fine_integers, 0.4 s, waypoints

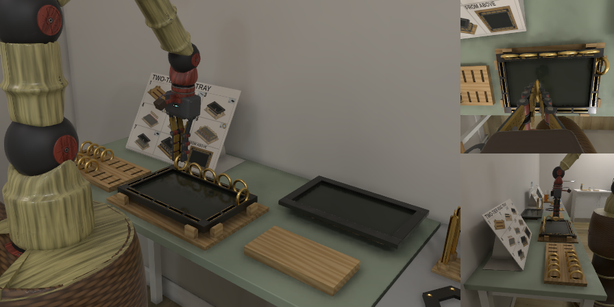R 489 140 132, 0 7 -100, 7 -100 -7, 7. Base. Camera -325 -807 635, 68 63 -37, 69 -73 2
48852,14014,13229,-30726,-1016,9,706,0,0,0

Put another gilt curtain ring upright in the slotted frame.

48979,-2828,12355,-30883,-1021,32,0,-2,-4,0
